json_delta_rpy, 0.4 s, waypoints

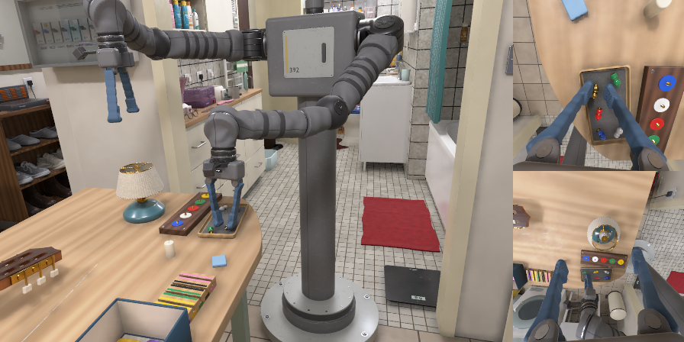R 644 -335 308, 0 0 -100, -91 -42 0, 124. L 634 -63 27, 14 0 -99, -1 -100 0, 21. Camera 1359 396 453, -85 -42 -32, -42 90 -6

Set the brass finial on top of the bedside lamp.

{"right": {"position": {"x": 0.1, "y": 0.1, "z": 0.0}}, "left": {"position": {"x": 0.0, "y": -0.9, "z": -0.4}, "rotation": {"roll": -0.1, "pitch": 0.0, "yaw": 0.0}}}
